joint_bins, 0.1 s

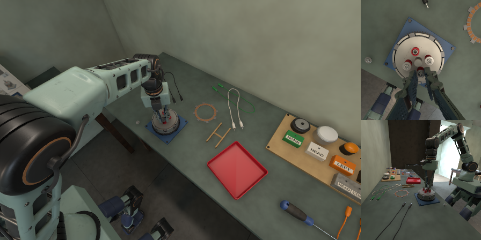R joints 18 31 40 97 -23 60 -19, 519 97 101, -1 0 -100, 74 -67 0, 17. Torso joints 301. Base. Camera 316 -253 689, 35 41 -84, 66 -75 -9

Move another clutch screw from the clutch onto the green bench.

128 129 129 125 128 132 124 0 128 128 128 128
